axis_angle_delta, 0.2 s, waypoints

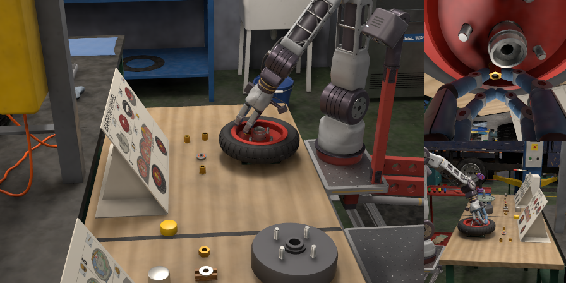R 675 137 90, 41 -21 -89, 45 89 0, 12, tips 18 -13 146, 18 14 146, -18 5 146, -18 -5 146. Base. Camera 869 1739 866, -5 -89 -46, -100 6 -1

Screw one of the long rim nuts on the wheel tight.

position: 0.0 0.0 0.0; rotation: 0.00 0.00 -1.00 0.5; gripper: 0.0; thumb: 0.0 2.5 -1.5; index: 0.0 -3.6 -2.3; middle: 0.0 -3.6 -2.7; ring: 0.0 3.6 -2.7
base: 0.0 0.0 0.0
